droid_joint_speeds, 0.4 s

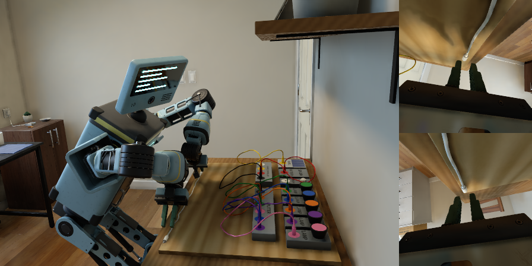R joints 148 47 -126 139 86 -114 -1, 352 -353 61, -1 -74 -67, 100 -1 0, 19. L joints 150 7 -122 121 109 -101 10, 368 170 59, 1 74 -68, -100 1 -1, 19. Torso joints 289. Base. Camera 663 -1324 631, -18 95 -25, 98 17 -6

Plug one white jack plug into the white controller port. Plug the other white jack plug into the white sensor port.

[-0.10, 0.14, -0.14, -0.05, -0.26, 0.06, -0.06, 0.83, -0.07, 0.12, -0.18, 0.13, -0.24, 0.10, 0.00, 0.83, -0.002, 0.000, 0.000, 0.000]
